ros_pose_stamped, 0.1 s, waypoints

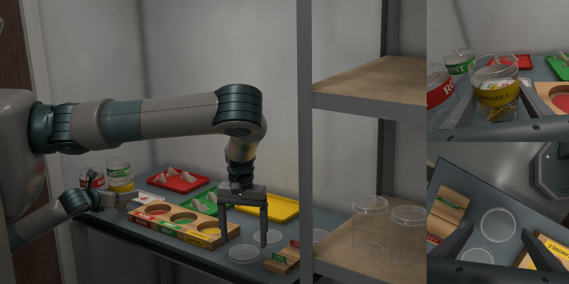R 243 -629 61, 0 0 -100, 24 97 0, 103. L 562 -202 72, 90 -34 -27, -36 -93 0, 79. Base. Camera -1295 -773 871, 94 13 -32, 12 -99 -6
right_pose: {position: {x: 0.2433, y: -0.6285, z: 0.0609}, orientation: {x: 0.119, y: 0.993, z: 0.000, w: 0.001}}
right_gripper: {position: 0.1035}
left_pose: {position: {x: 0.5619, y: -0.2019, z: 0.0716}, orientation: {x: 0.783, y: -0.145, z: 0.595, w: 0.110}}
left_gripper: {position: 0.0790}
base: {forward: 0.0000, left: 0.0000, turn_left: 0.000}

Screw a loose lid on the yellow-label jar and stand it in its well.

right_pose: {position: {x: 0.2433, y: -0.6280, z: 0.0298}, orientation: {x: 0.119, y: 0.993, z: 0.000, w: 0.000}}
left_pose: {position: {x: 0.5615, y: -0.2018, z: 0.0721}, orientation: {x: 0.782, y: -0.148, z: 0.596, w: 0.111}}
left_gripper: {position: 0.0647}
base: {forward: -0.0001, left: -0.0002, turn_left: 0.000}
